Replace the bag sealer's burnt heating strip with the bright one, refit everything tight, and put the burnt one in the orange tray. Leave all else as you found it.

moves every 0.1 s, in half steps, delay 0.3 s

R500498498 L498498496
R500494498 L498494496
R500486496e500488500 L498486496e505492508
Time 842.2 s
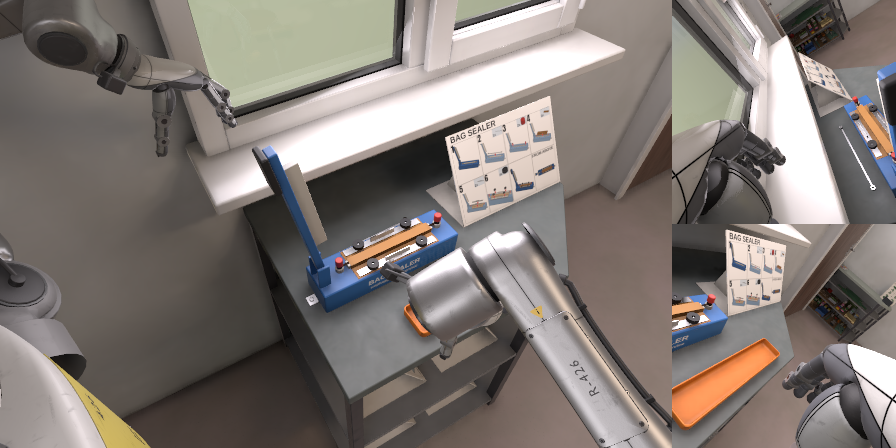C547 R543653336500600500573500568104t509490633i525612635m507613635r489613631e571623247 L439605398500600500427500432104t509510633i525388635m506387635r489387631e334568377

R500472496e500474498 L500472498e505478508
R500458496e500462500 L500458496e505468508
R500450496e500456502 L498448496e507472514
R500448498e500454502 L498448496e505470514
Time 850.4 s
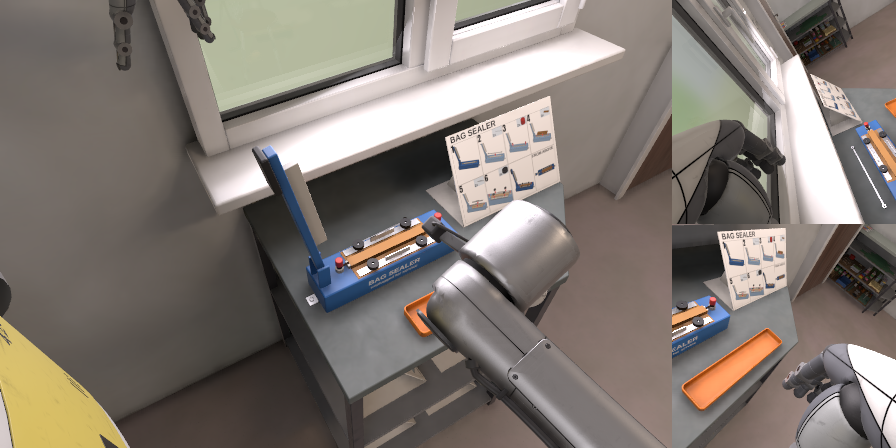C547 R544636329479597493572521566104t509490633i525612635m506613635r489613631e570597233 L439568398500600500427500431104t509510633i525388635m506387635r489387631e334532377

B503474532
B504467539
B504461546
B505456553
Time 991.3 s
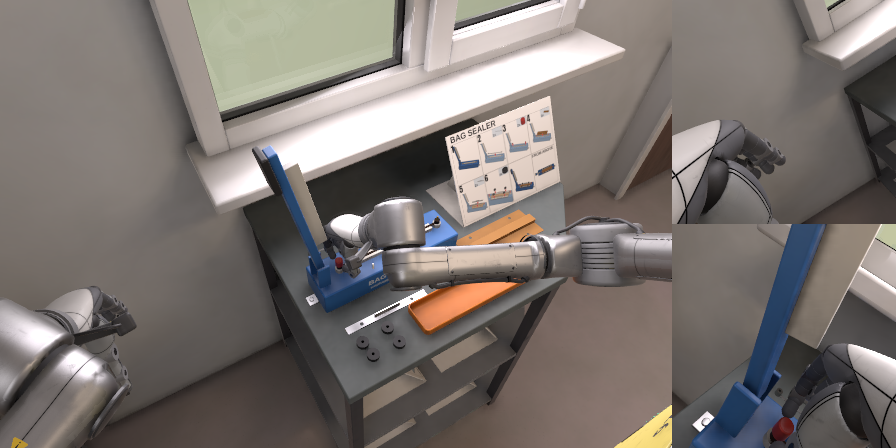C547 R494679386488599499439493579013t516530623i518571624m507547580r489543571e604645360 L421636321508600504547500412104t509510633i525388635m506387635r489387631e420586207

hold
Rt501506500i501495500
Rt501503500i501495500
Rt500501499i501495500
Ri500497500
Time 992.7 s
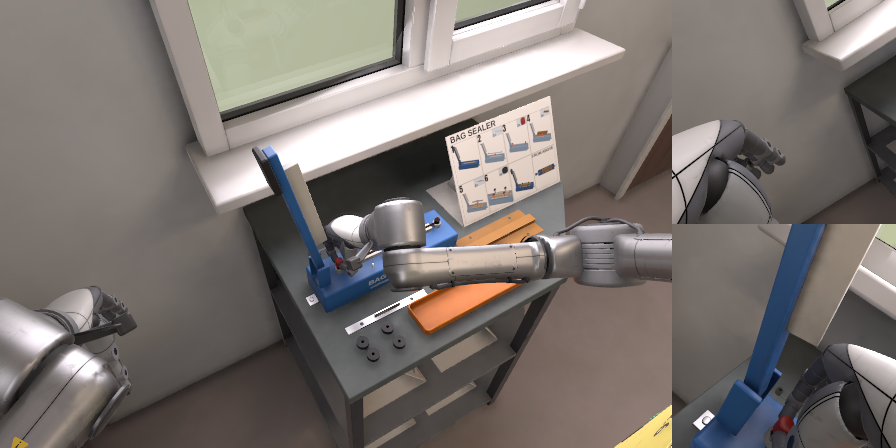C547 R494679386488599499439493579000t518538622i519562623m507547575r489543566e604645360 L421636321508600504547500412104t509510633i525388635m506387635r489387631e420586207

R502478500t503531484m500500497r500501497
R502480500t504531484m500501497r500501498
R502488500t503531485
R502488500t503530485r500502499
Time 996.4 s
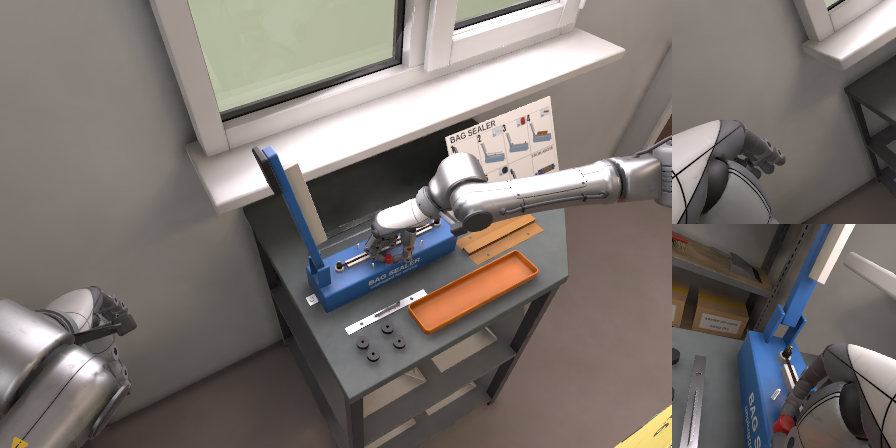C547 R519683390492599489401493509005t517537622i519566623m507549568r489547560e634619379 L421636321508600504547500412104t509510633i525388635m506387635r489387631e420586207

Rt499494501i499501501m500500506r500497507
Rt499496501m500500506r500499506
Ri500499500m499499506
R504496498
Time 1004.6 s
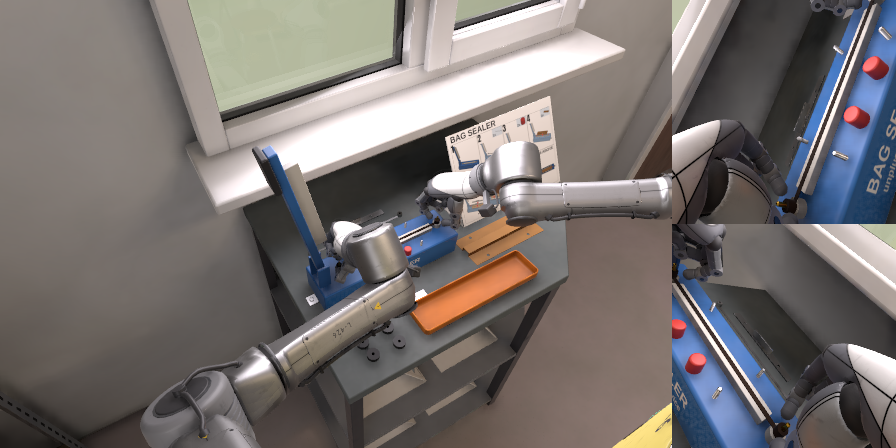C547 R548681414494600504420493559009t517533622i518569624m507547580r489543571e654624367 L493680386461592504505507400009t517467622i518431624m507453580r489457571e456631290

hold
Rt500502500i500497500 Lt501498500i500502500
Rt501505500i501494500 Lt501495500i500505500
Rt501505500 Lt501495500i500505500
Rt501506500i501494500 Lt501495500i500505500
Rt500501500i500494500 Lt500499500i500505500
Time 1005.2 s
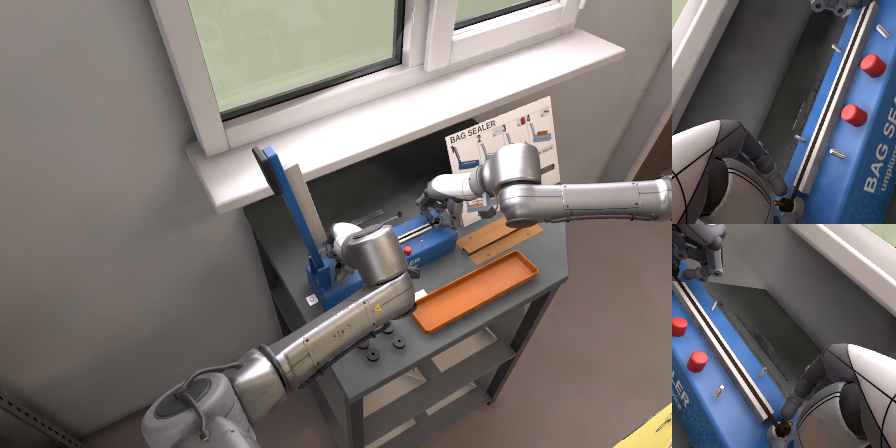C547 R548681414494600504420493559004t517535623i519565624m507547580r489543571e654624367 L493681385462592504505507400004t517464622i519434624m507453580r489457571e456631290

Rt500503499i500498499 Li501505500
Rt501506498i501495497m500500497r500500497 Lt500497499i500502499
Rt501506498i501496497 Lt501493498i501504497m500500497r500500497
Rm500500496r500500497
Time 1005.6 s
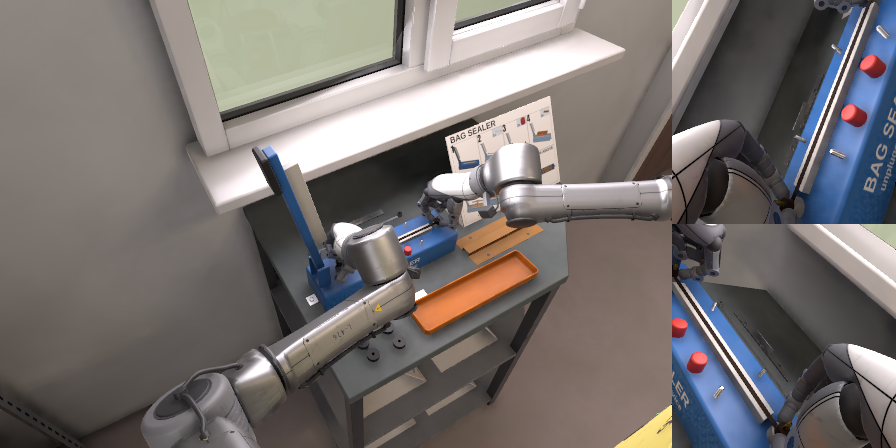C547 R548681414494600504420493559002t517536623i519563624m507547579r489543571e654624367 L493680385462592504505507400002t517463623i519438625m507453580r489457571e456631290

Rm500500497r500500497 Lt501493498m500500496r500500497
R498498498m500500497r500500497 Li501505498m500500497r500500497
R498494498m500500497r500500497 L500494498m500500497r500500497
R498490498 L500490498m500500497r500500497
R500484498t500505498i500496498m500501497r500501498 L500486500
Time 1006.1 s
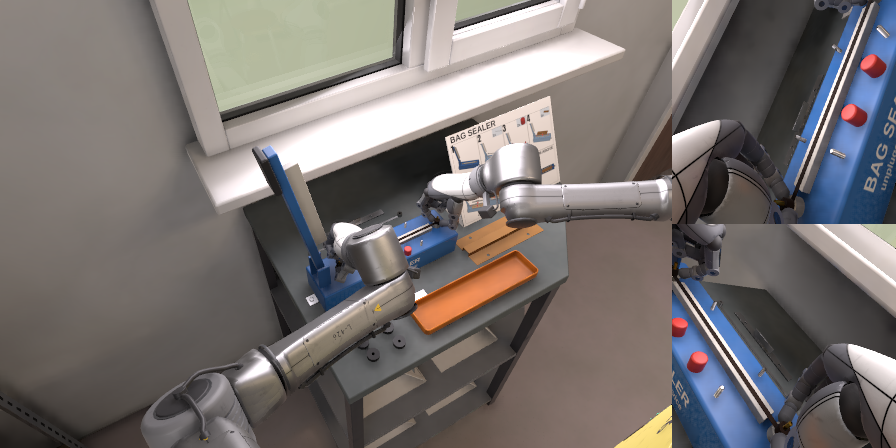C547 R548681414494600504420493559002t517537623i519563624m507547575r489544567e654624367 L493680385462592504505507400002t517463623i519437624m507453576r489456568e456631290

R500480498 L500482498m500500497r500499498
R500482498t500505499i500496499r500501499 L500484498e496488506
R498486498t500505499r500501499 L500484498t500496499i500503499r500499499e496490506
R498484498t500505499 L498484498m500500501r500499500e496492506
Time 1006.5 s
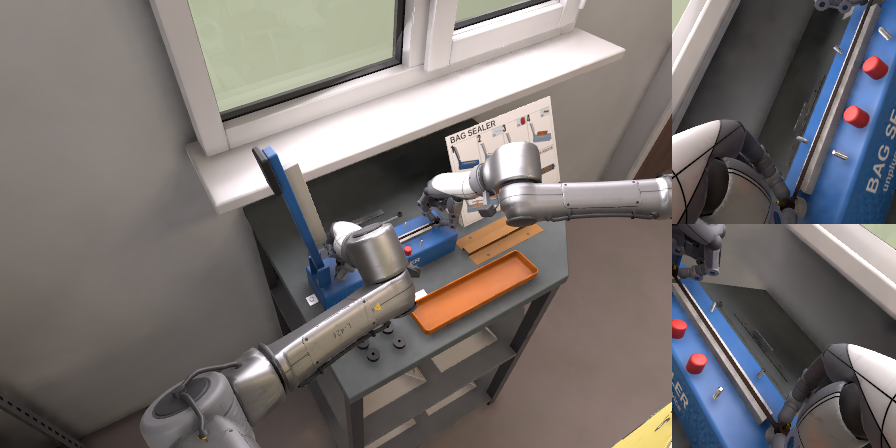C547 R548679414494600504420493559000t518538622i519562623m507548571r489544564e654622368 L493678385462592504505507400000t518461623i519438624m507453573r489456564e456630290

R500484496t500504498i501496498 L498484498r500500501e496494504
R500484496 L500484498e498494504
R500488498 L500488498e500496504
Le500498502
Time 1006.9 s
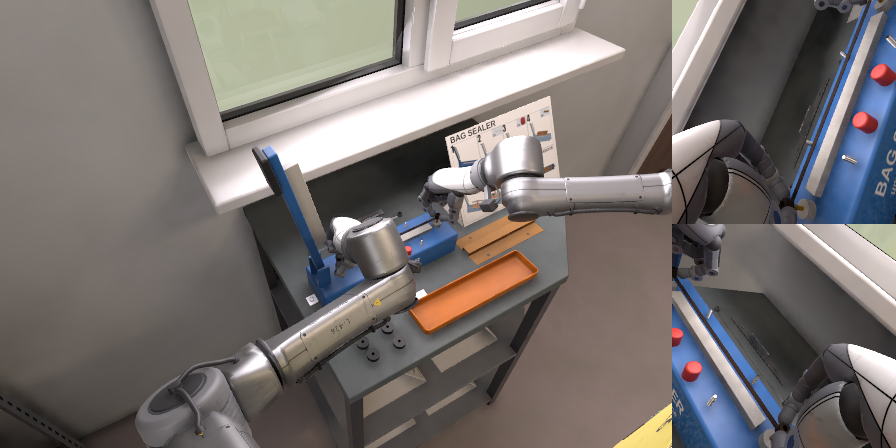C547 R547676414494600504420493559000t518538622i519562624m507548571r489545563e654621369 L493676386462592504505507400000t518461623i519438624m507453572r489455564e455629291

hold
L500498496
R500498496
hold
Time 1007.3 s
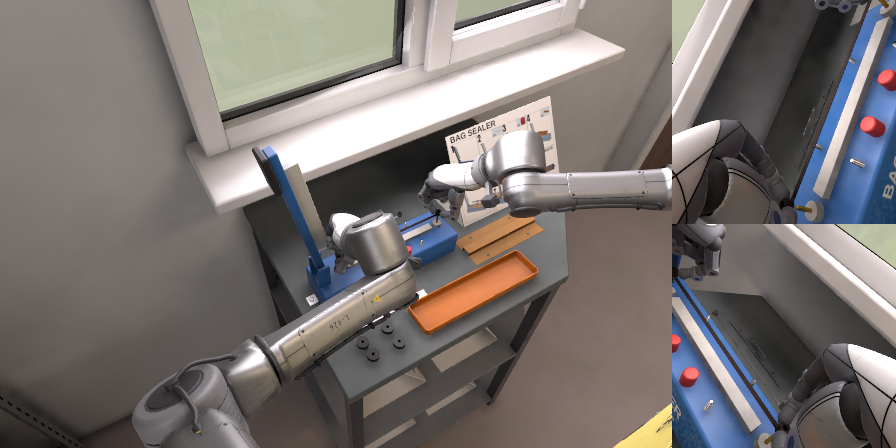C547 R547675415494600504420493559000t518538622i519562624m507548571r489545563e655620369 L493674385462592504505507400000t518461623i519438624m507453572r489455564e455628291

hold
R506492496 L506494496
R511490491 L512490493
R523492486 L523492486
R533500482 L533500482
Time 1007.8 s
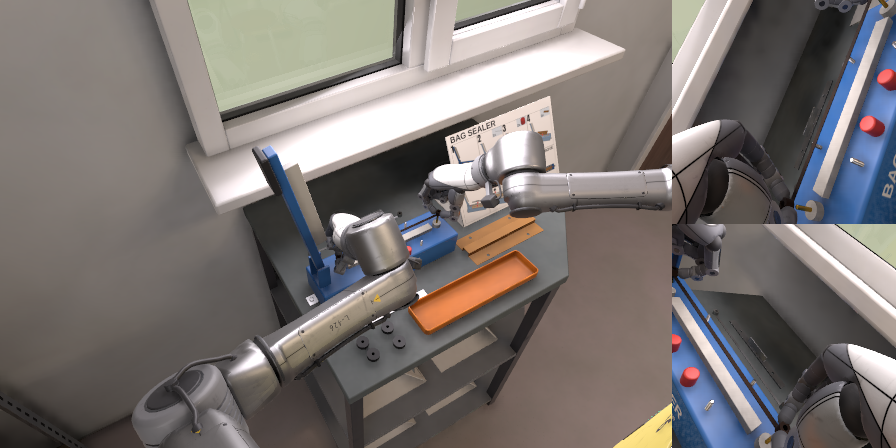C547 R548674414494600504420493559000t518538622i519562624m507548571r489545563e655620369 L493674385462592504505507400000t518461623i519438624m507453572r489455564e455628291

R542506477e535488484 L542508477
R546512473500502500500e541488479 L548512477
R550516472e540492475 L548514475
R550516472 L550516474
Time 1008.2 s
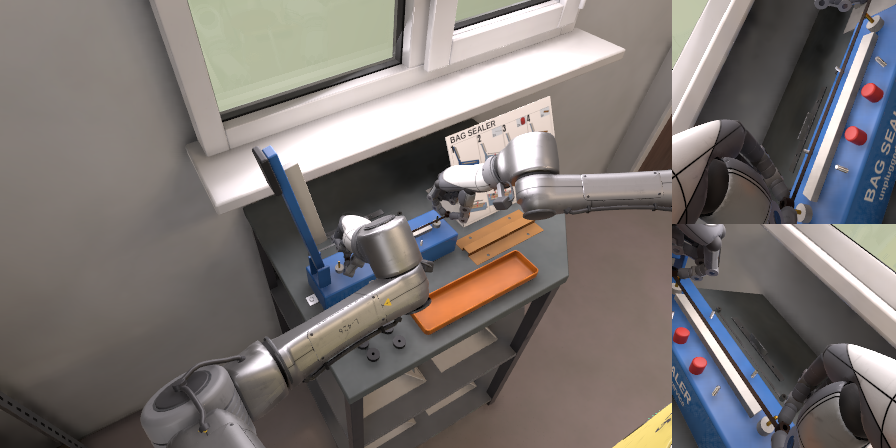C547 R556675410494600504420493559000t518538622i519562624m507548571r489545563e662618366 L501674382462592504505507400000t518461623i519438624m507453572r489455564e458631291

R550516474 L550516474
R548516473t500504499 L550516474e528516504
R550516472 L550516472e526514504
R550514472 L548516475
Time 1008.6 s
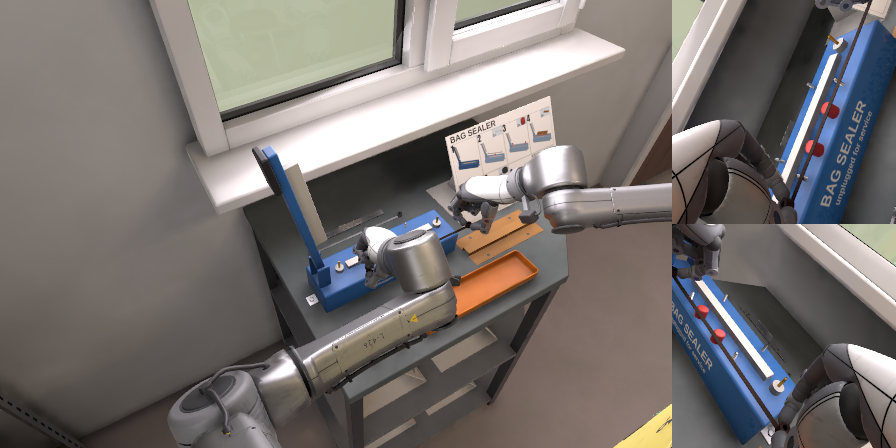C547 R567679405494600504420493560000t518538622i519562624m507548571r489545563e671616360 L512678377462592505505507400000t518461623i519438624m507453572r489455564e464635292

R550516474 L550516474500502500500
R550516474 L548514475
R546516475t499504499 L546514475
R542514475t499504499 L542514477
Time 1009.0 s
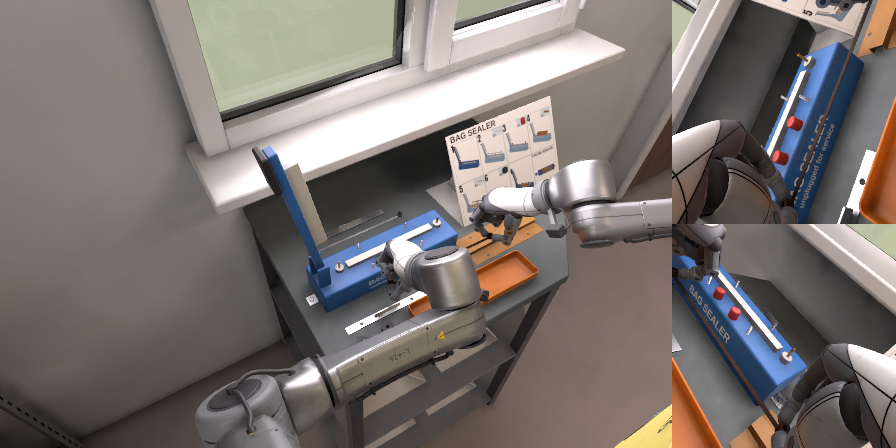C547 R576682401494600504420493560000t518538622i519562624m507548571r489545563e679613353 L521681372462592505505507400000t518461623i519438624m507453572r489455564e470639292

R537512479500502500500t499504499 L537514479
R531510482t499505498 L531512484
R525512484t499505498 L525510486e516504503
R521510488t499505498 L521510488
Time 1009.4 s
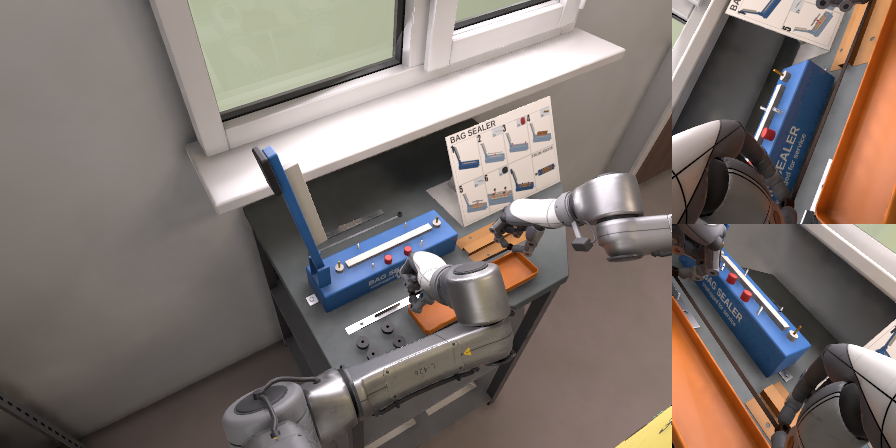C547 R585685396494600504421493560000t518538622i519562624m507548571r489545563e686611346 L530684368461592505504507400000t518461623i519438624m507453572r489455564e476643292

R517510491t499504499 L515510491
R511510491t499504499 L511510491
R508510493t499504499 L508508493
R504508496t499504499 L504508496
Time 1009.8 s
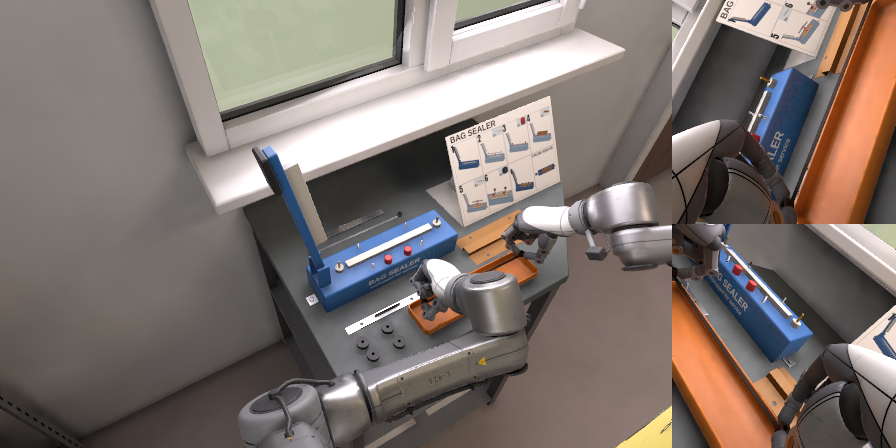C547 R590688394494600504421493561000t518538622i519562624m507548571r489545563e689610342 L535687366461592505504507400000t518461623i519438624m507453572r489455564e480644292

Rt499504499
Rt499504499
Rt499505498
Rt499505498
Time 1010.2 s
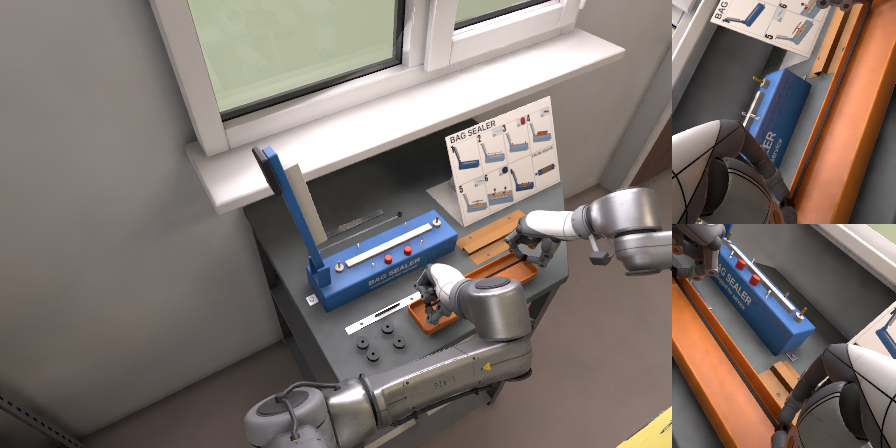C547 R591689393494600504421493561000t518538622i519562624m507548571r489545563e689611341 L536689365462592505504507400000t518461623i519438624m507453572r489455564e481645291

Rt499505498
R498502500t499504499 L500504498
R498508500500498500500t499504499 L498508498
R496512502t499504499 L498512498500498500500
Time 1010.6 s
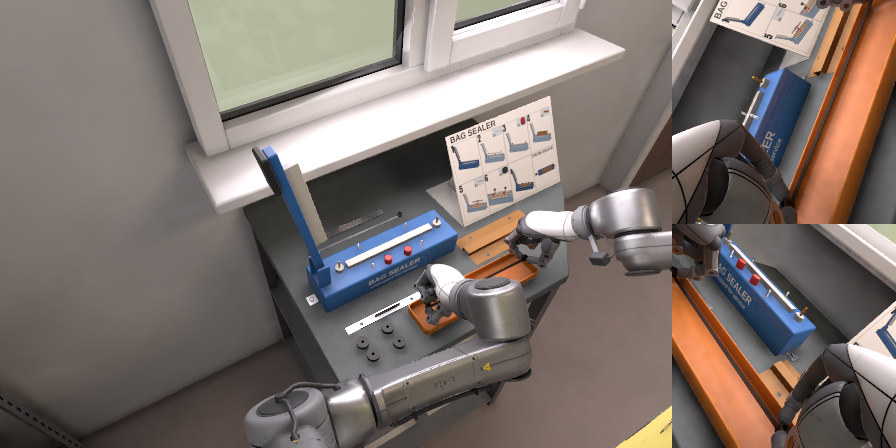C547 R591689393494600504421493561000t518538622i519562624m507548571r489545563e689611341 L536689365462592505504507400000t518461623i519438624m507453572r489455564e481645291

R496512502500498500500t499504499 L498514498
R498512500t499504499 L500514498
R500512498t499504498 L500512498
Rt499505498
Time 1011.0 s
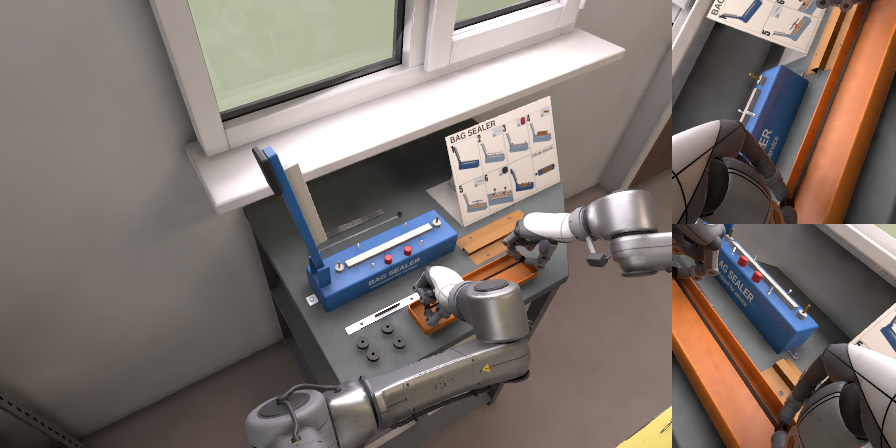C547 R590692394494600504420493560000t518538622i519562624m507548571r489545563e688613342 L536692365461592504505507400000t518461623i519438624m507453572r489455564e481646291

Rt499505498
Rt499504499 L500498498
Rt499504499
Rt499503500i500497499 Lt500497499m500500501r500500501
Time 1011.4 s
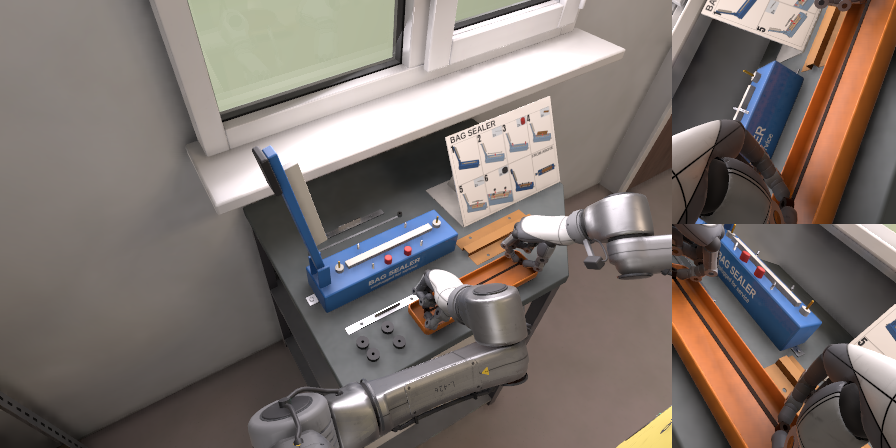C547 R590694394494600504420493560000t518538622i519562624m507548571r489545563e687614342 L536693365461592504505507400000t518461623i519438624m507453572r489455564e482646290

Rt500501500i500499500 Lt500499500i500501500r500500501
Rt500500499i500501500 Lt500501500i500499500m500500499r500500499
Rt500499499 Lm500500499r500500499
Lt500501500i500499500
Rt500498500i500501499 Lt500501500i500499500
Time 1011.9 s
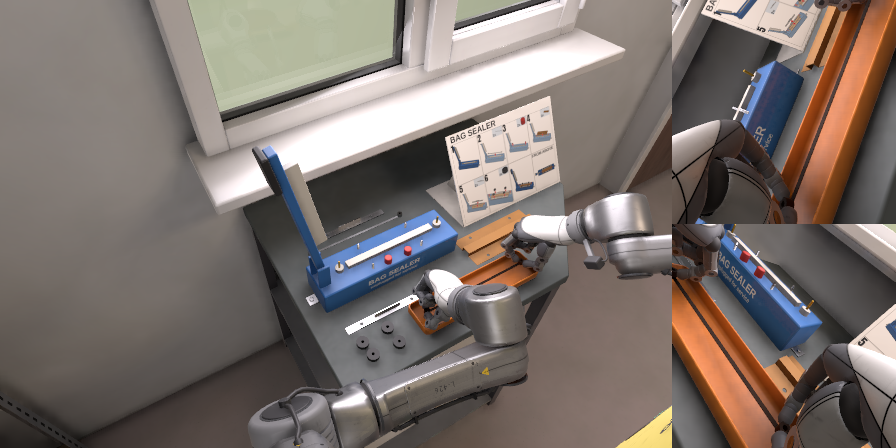C547 R590694394494600504420493560001t518538622i519562624m507548571r489545563e687614342 L536693365461592504505507400000t518462623i519437625m507453573r489455565e482646290

Rt500496500i500503499 Lt500503500i500497500
Rt499495500i499504500 Lt499505499i499495499m500500503r500501502
Rt499495500 Lm500500505r500501505
Lm500500506r500501505
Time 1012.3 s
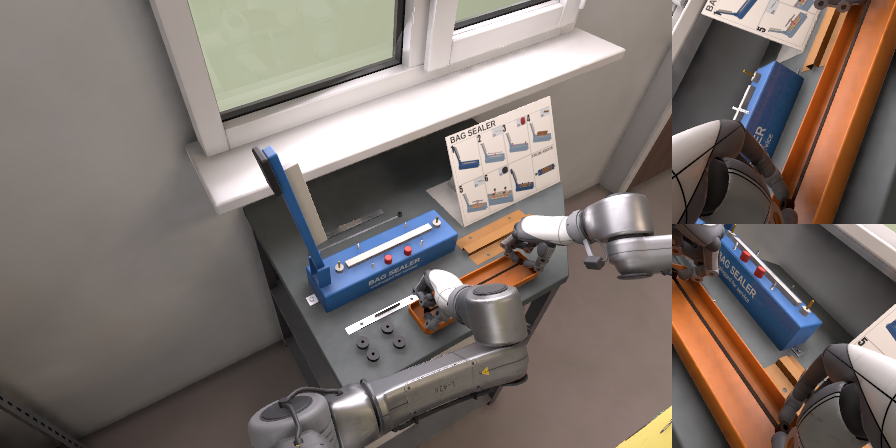C547 R590694394494600504420493560003t517537621i519564623m507548571r489545563e687614342 L536693365461592504505507400003t517463623i519436625m507453572r489455564e482646290

L500496498m500500505r500500504
R500488498t500498501 L500486498
R498476500t500499501 L498474498t500499500i500501500r500500502
R488470507t500501501i500501500m500500503r500499502 L496460500500496500500e497488512
